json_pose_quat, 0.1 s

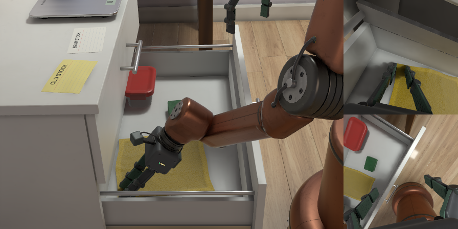R 510 14 273, 0 0 -100, 0 -100 0, 138. L 449 536 26, 42 44 -80, 76 -65 4, 30. Camera -300 1033 869, 62 -54 -57, -68 -73 -4
{"right": {"position": [0.510, 0.014, 0.273], "rotation": [0.000, 1.000, 0.000, 0.000], "gripper": 0.138}, "left": {"position": [0.449, 0.536, 0.026], "rotation": [0.115, -0.859, -0.401, -0.298], "gripper": 0.030}}

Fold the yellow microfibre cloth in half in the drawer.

{"left": {"position": [0.448, 0.536, 0.023], "gripper": 0.020}}
